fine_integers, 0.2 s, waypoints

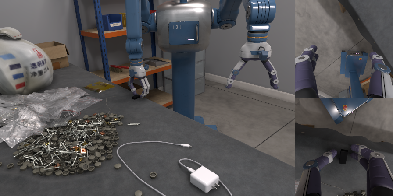R 406 -223 19, 0 0 -100, 49 87 0, 34, tips 0 -26 145, 12 25 147, -12 25 147. L 659 225 154, 0 0 -100, 0 -100 0, 126, tips 0 75 145, 12 -74 147, -12 -74 147. Camera 1449 -13 450, -91 -15 -40, -13 99 -7
40597,-22281,1864,7957,30372,11,3385,0,-2602,14534,1152,2515,14663,-1151,2470,14662,65897,22544,15395,-31408,-19,39,12610,0,7515,14544,1152,-7409,14653,-1151,-7409,14653

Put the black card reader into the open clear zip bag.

40589,-22275,1713,7954,30361,12,3447,0,-2648,14511,1152,2528,14657,-1151,2434,14672,65919,22512,15415,-31406,-18,16,12610,0,7515,14544,1151,-7409,14653,-1152,-7409,14653
